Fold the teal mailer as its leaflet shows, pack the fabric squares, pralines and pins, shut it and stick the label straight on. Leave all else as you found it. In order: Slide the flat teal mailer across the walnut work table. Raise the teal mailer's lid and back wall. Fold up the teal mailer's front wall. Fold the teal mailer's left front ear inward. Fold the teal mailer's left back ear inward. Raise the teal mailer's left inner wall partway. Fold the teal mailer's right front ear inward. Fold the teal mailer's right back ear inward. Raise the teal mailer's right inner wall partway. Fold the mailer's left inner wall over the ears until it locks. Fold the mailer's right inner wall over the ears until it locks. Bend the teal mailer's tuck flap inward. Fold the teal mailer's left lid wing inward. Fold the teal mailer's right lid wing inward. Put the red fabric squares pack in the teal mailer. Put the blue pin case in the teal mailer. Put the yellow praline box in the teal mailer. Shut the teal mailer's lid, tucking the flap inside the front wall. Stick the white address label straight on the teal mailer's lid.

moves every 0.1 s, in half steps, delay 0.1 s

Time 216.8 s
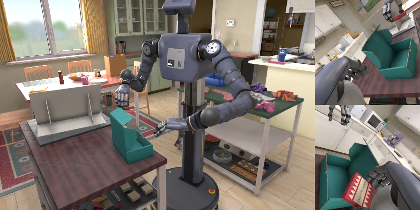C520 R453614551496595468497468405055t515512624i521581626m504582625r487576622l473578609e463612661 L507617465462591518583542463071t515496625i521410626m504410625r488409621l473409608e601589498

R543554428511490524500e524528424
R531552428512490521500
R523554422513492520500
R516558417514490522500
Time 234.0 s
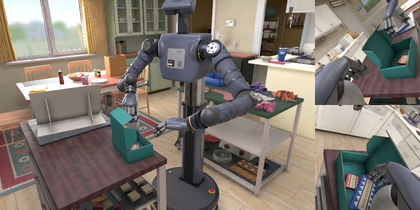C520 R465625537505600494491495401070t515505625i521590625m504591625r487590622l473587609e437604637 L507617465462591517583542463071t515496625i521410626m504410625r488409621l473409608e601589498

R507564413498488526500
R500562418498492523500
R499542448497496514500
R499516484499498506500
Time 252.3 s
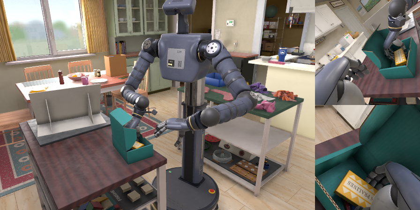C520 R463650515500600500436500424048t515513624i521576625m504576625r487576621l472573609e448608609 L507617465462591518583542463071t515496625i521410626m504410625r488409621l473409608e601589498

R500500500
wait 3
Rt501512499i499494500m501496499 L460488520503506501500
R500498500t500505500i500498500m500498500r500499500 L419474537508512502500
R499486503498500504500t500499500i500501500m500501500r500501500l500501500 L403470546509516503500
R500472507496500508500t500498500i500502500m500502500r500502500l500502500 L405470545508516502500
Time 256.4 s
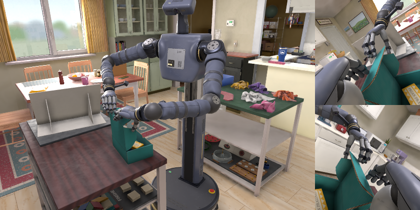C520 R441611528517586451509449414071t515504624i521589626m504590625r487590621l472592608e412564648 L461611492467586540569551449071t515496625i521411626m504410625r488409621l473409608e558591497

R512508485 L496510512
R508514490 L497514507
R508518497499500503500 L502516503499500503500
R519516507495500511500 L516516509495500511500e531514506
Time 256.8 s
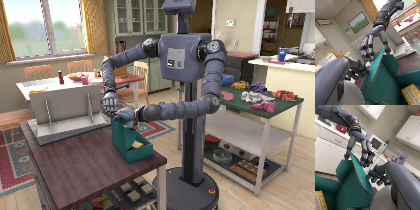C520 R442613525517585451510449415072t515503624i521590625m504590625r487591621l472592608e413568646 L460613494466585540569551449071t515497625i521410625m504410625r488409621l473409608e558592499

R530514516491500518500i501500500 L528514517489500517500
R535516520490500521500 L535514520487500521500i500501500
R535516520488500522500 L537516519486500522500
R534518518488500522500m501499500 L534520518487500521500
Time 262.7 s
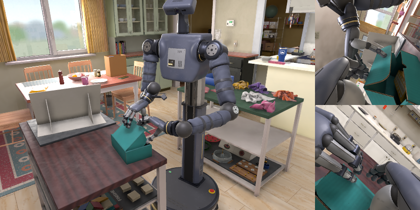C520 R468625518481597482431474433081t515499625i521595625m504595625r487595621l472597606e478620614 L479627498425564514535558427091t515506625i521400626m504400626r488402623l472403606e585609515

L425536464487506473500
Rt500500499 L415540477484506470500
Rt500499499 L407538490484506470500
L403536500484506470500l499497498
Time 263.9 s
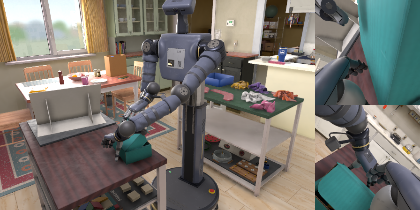C520 R467625518481597482431474433082t515498624i521595625m504595625r487595621l472597606e478620614 L439652495469595499547514413096t515510624i521396625m504396626r488395622l473400605e525583511

hold
Rt500500501
Rt501500501 L501500502
L507500503500498500500e525514488
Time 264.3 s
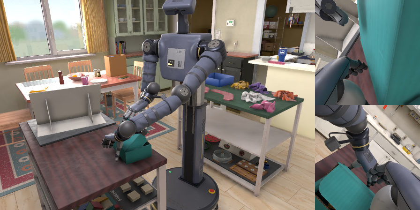C520 R467625518481597482431474433082t515498624i521595625m504595625r487595621l472597606e478620614 L440652495469595499548515413096t515510624i521396625m504396626r488395622l473400605e525583511

L512500504
L515500504
R496504498 L511500505500498500500
R487510494499498498500e479496502
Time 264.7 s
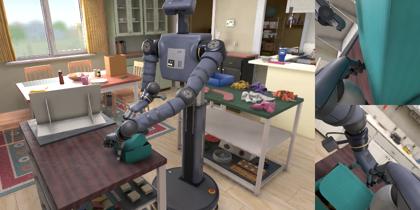C520 R468625518481597482431474433083t515498625i521595625m504595625r487595621l472597606e478620614 L442652496469595499548514414096t515510624i521396625m504396626r488395622l473400605e531586509

R480514492e467494501
R480518492t499501499e468494502
R486522493e478496503
R488524493 L500500500
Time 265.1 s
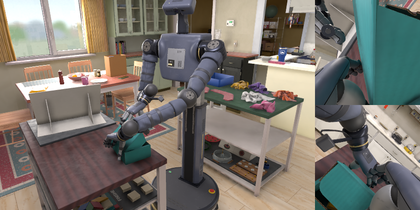C520 R464628516482597482431475432083t516497625i521595625m504595625r487595621l472597606e472619614 L442652496469595498549514414096t515510624i521396625m504396626r488395622l473400605e533587509

R492528496
R496528498
R500528500t500503500 Lt500501500
R501526502t500503501
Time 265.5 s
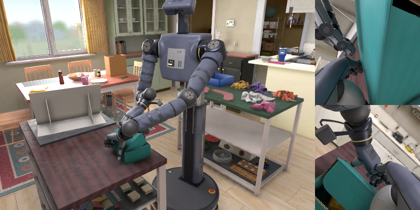C520 R463633515482597482431475432084t515497624i521595625m504595625r487595621l472597606e471619616 L442652496469595498549514414096t515510624i521396625m504396626r488395622l473400605e532587509

R503526501505500497500
R502526499514500486500i500497501e490494485
R499522498518498483500i500494501m500498501e481492479
R500520500512498489500i500491502e489496488
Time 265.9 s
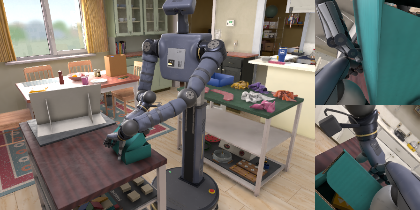C520 R463637515485598485430479432090t515496624i521602624m504599624r487595621l472597606e471618615 L442651496469595498549514414096t515511623i521396625m504396626r488395622l473400605e532587509

Rt499505501i500493502m500497501r501498500l500498501
Rt500509501m500497500r501496500l500496502
Rt500510501i500496501m500497500
hold
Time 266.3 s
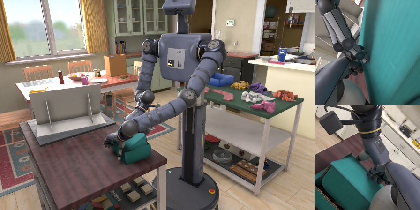C520 R463639515489599489430484430086t515497624i521598625m504598625r488594621l472595607e469618614 L442652496469595498549514414096t515511623i521396625m504396626r488395622l473400605e532587509

Rt499507501i500495501
Rt499505501i500494501 L498502497
Rt500503501i500495501m500497501
Ri500496501 L499500498
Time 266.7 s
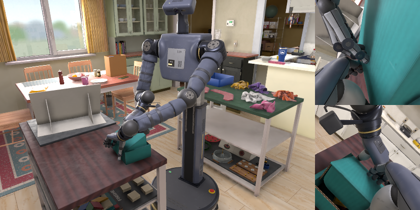C520 R463639515489599489430484430082t515501625i521598625m504598625r488592621l472593608e469618614 L442652496469595498549514414096t515511623i521396625m504396626r488395622l473400605e532587509

Rt500504500i500495501m500496501
Rt500505500
R500508500505500497500t500504500i500496500m500497500
R502510503507500493500t500501500i500499500m500499500
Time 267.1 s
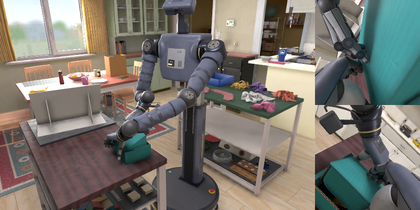C520 R463639515489599489430484430082t515501625i521598625m504597625r488592621l472593608e469618614 L442652496469595498549514414096t515511623i521396625m504396626r488395622l473400605e532587509

R504510507509498492500t500499500i500501500m500501500r500501500l500501500
R506510508509496492500t500497500i500502500m500502500r500503500l500502499e491496497
R506510508511498491500t499497501i500503501m500502501r500504500l500503499e482494495
R506512508509498492500t499498501i500498502m500502501r500504500l500504498e484494494
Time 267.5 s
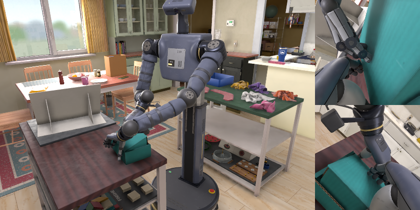C520 R464639516493599492430489429090t516497625i521602624m503602624r488593621l473593608e469618614 L442652496469595498549514414096t515511623i521396625m504396626r488395622l473400605e532587509

R504512507509500492500i500500501e485494496 L499496496
R505512504507500493500 L500472471
R505512504507500493500i500501500m500498501 L501444444
R506512506508500494500 L515432430
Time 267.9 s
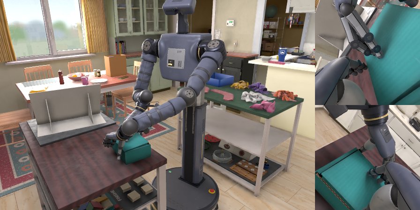C520 R465641517497600497430495428093t515496625i521602625m504605625r488596621l473594607e466617613 L442647492469595498549514414096t515511623i521396625m504396626r488395622l473400605e532585508

R508510504507500496500 L532436426
R507510503m500495501 L546440426502496499500
Rm500493501 L555446432506490498500
Rm500492501 L569460442511480495500
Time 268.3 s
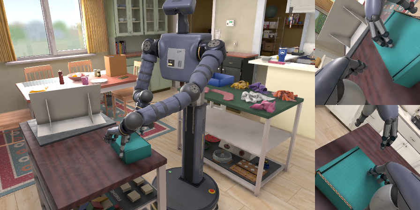C520 R466642518498600498430497428095t515496625i521603625m503607624r488596621l473594607e466617612 L450633476469595499551515415096t515511623i521396625m504396626r488395622l473400605e535578500

Rm500492501 L581474453516472494500
Rm500492501 L588480455517468493500e604524471
L589480457517466493500e599514475
R502508503504500495500m501492502 L588480458517468493500
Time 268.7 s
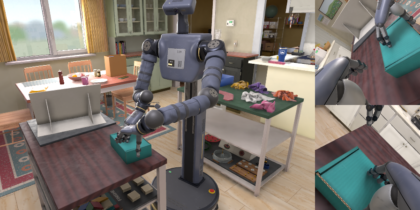C520 R466642518498600498430497428093t515496625i521603625m503604624r488596621l473594607e466617612 L469627465473596503569521430096t515511623i521396625m504396626r488395622l473400605e554582493

L588480458518468495500
L586480457517468493500
L581482460517470493500
L550490474511482495500
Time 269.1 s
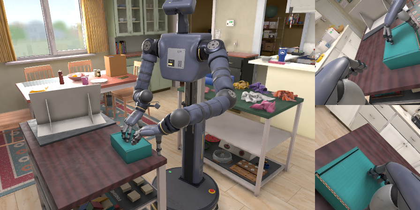C520 R466641518499600498430498429092t515496625i521603625m504602625r488596621l473594607e466616612 L488622456476597509584525453096t515511623i521396625m504396626r488395622l473400605e574584490

Rm500494502 L516498492503494498500
L497500499
hold
hold
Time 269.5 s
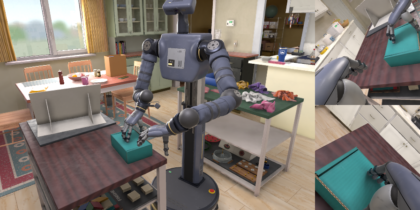C520 R466641518498600498430498428091t515496625i521603625m504600625r488596621l473594607e466616612 L493621454477597511587526458096t515511623i521396625m504396626r488395622l473400605e579583490

Rm500497501
R501496502m500497501
R499468503m500498501
R500442500m499500500r500501500l499504499
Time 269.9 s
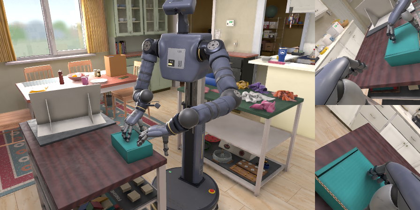C520 R466640518499600499430499428090t515496625i521603625m504598626r488596621l473594607e466616612 L493622454477597511587525458096t515511623i521396625m504396626r488395622l473400605e579583490

R500430500t500498499m500504499r500507500l499506497
R503446501t500497499l499507497
R502474499t500497499i500499500r500505500
Rt500497500
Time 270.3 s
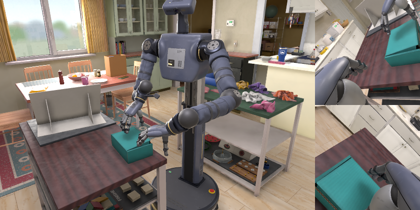C520 R467628518500600500430500428094t515494624i521603625m504602625r488603621l472601604e466615607 L492621454477597511587526458096t515511623i521396625m504396626r488395622l473400605e579583490

R498500501
Rt500499500
B500500502
B500500506
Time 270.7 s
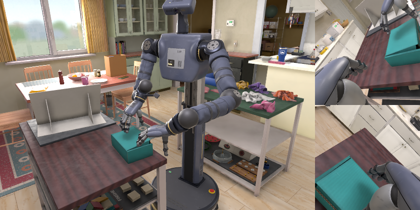C520 R466628518500600500430500428096t515491624i521602625m504602625r488603621l472602604e465615607 L492621454477597511587525458096t515511623i521396625m504396626r488395622l473400605e579583490

B500500513
B500500520
R502500499 B500500527
L503500501 B500500533
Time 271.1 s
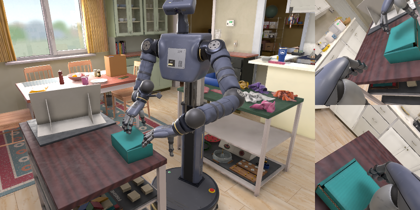C520 R470628515500600500433500425096t515491624i521602625m504602625r488603621l472602604e466615604 L499622452477597510589525462096t515511623i521396625m504396626r488395622l473400605e583583491

B500500539
L502500499 B500500545
R502500499500498500500 L502500499 B500500551
B500500556
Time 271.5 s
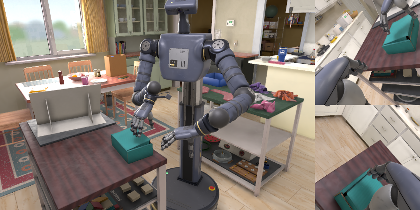C520 R483628506500600500444500417096t515491624i521602625m504602625r488603621l472602604e467615595 L520622448476597507593525474096t515511623i521396625m504396626r488395622l473400605e597583497

B500500561
B500500565
R501500502 L503500501 B500500569
B500500572
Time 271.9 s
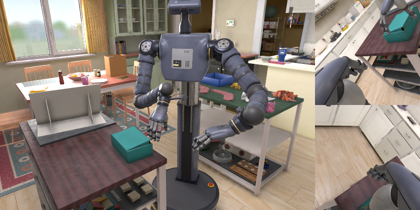C520 R504628496500600500461500408096t515491624i521602625m504602625r488603621l472602604e471615581 L551622446475597502596525492096t515511623i521396625m504396626r488395622l473400605e617583508

B500500576
B500500578
B500500580
B500500582
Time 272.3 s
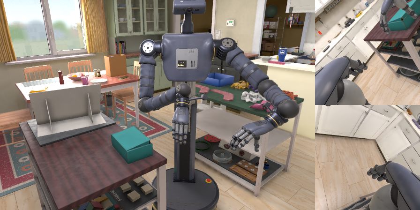C520 R532628490500600500484500401096t515491624i521602625m504602625r488603621l472602604e479615565 L590622452475597496596526515096t515511623i521396625m504396626r488395622l473400605e638583528

B500500584
B500500584
B500500583
B500500582
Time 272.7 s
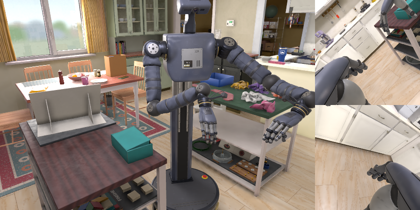C520 R562628491500600500509500400096t515491624i521602625m504602625r488603621l472602604e493615550 L628622469476597490589526539096t515511623i521396625m504396626r488395622l473400605e655583554

L498498501 B500500582
B500500580
B500500577
B500500574
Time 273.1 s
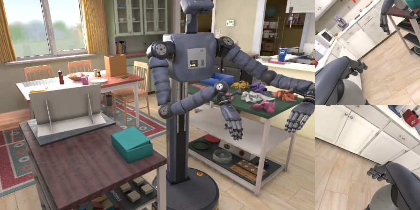C520 R591628499500600500534500406096t515491624i521602625m504602625r488603621l472602604e509615539 L660622494480597485576526559096t515511623i521396625m504396626r488395622l473400605e666583584

B500500571
B500500567
B500500563
B500500558
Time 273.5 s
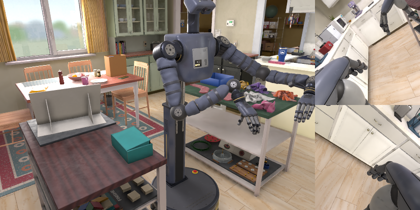C520 R613628512500600500553500415096t515491624i521602625m504602625r488603621l472602604e525615533 L682622522483597480562526574096t515511623i521396625m504396626r488395622l473400605e668583611

L499500498 B500500553
B500500547
B500500541
B500500535
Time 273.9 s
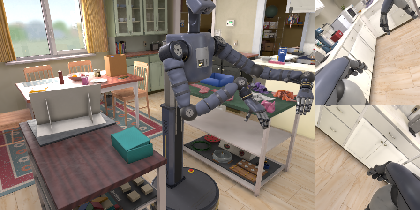C520 R628628524500600500566500425096t515491624i521602625m504602625r488603621l472602604e538615531 L694622544487597478550526583096t515511623i521396625m504396626r488395622l473400605e666583632

B500500529
R499500498 L499500498 B500500523
L498500497 B500500516
R498500497 B500500509
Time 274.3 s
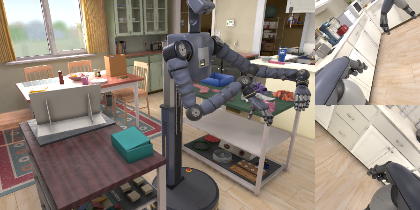C520 R635628531500600500572500430096t515491624i521602625m504602625r488603621l472602604e546615531 L699622557489597477542526587096t515511623i521396625m504396626r488395622l473400605e663583643

R498500497500502500500
L499498498 B496500499
R498500501500500500500 B490500497
B484500495
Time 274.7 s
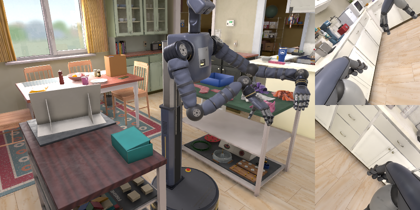C520 R635628532500600500572500430096t515491624i521602625m504602625r488603621l472602604e546615531 L698622558489597477542525587096t515511623i521396625m504396626r488395622l473400605e662583645

B478500492
B472500490
R498498501 B466500489
B461500488
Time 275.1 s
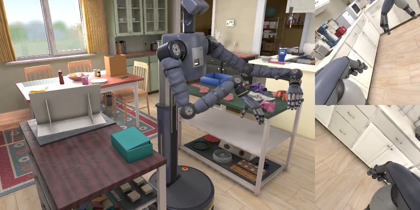C520 R624628537500600500570500429096t515491624i521602625m504602625r488603621l472602604e537615537 L689622562488597477544525586096t515511623i521396625m504396626r488395622l473400605e656583648

B456501486
B452501484
B447501484
B443501484
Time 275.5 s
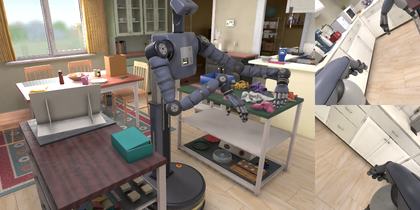C520 R606628547500600500567500426096t515491624i521602625m504602625r488603621l472602604e520615550 L671622568487597478548525584096t515511623i521396625m504396626r488395622l473400605e643583656

B439501482
B436501481
L497500499 B434501479
R497498499 B432502478
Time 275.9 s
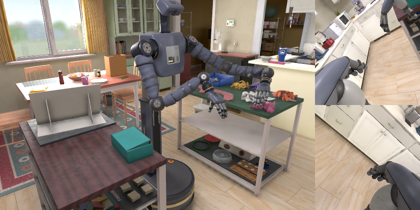C520 R581628561500600500563500422096t515491624i521602625m504602625r488603621l472602604e496615568 L648622579486597479552525581096t515511623i521396625m504396626r488395622l473400605e625583668

B430502478
L500498500 B428501480
B428501480
B428502477
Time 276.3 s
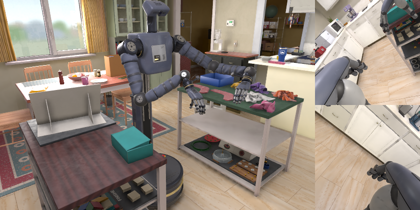C520 R554628579500600500558500418096t515491624i521602625m504602625r488603621l472602604e470615592 L622622593485597480557525578096t515511623i521396625m504396626r488395622l473400605e605583682

B428502477
B429501480
B431501480
B433502478
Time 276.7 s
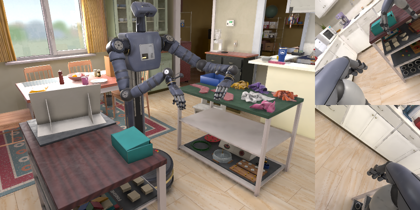C520 R528628599500600500552500414096t515491624i521602625m504602625r488603621l472602604e445615618 L596621608483597481563525574096t515511623i521396625m504396626r488395622l473400605e586583699

B435502479
B438501483
R502502499 L501502502 B441501484
B445501483
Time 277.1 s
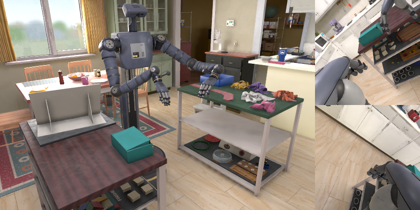C520 R506628619500600500546500411096t515491624i521602625m504602625r488603621l472602604e424615643 L575621624482597482567525570096t515511623i521396625m504396626r488395622l473400605e570583715

L502500499 B449501484
B454501487
B459501488
B464501490
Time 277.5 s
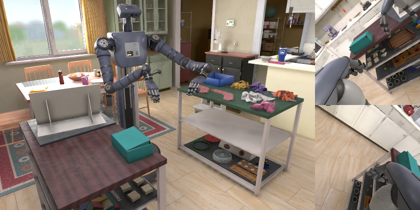C520 R489628635500600500542500409096t515491624i521602625m504602625r488603621l472602604e408615664 L558621636481597483570525566096t515511623i521396625m504396626r488395622l473400605e558583728

R502500499 L502502499 B470500492
B476500494
B481500494
B487500494
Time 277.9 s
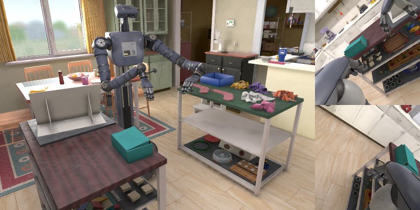C520 R481628645500600500540500408096t515491624i521602625m504602625r488603621l472602604e400615676 L550621645481597483572526565096t515511623i521396625m504396626r488395622l473400605e551583737

B494500497
hold
hold
hold
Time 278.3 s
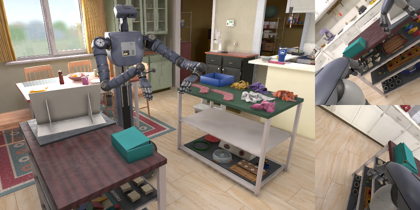C520 R479628646500600500539500408096t515491624i521602625m504602625r488603621l472602604e397615680 L548622646481597483572525564096t515511623i521396625m504396626r488395622l473400605e549583739

hold
hold
hold
hold
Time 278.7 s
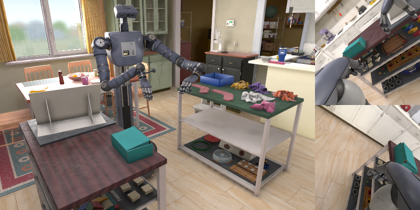C520 R479628646500600500539500408096t515491624i521602625m504602625r488603621l472602604e397615680 L548621646481597483572525564096t515511623i521396625m504396626r488395622l473400605e549583739

hold
Ri500501500
Rt500499500m500501500r500492501l500499501
Rt500498499i502502499m501502500r500464495l502481506
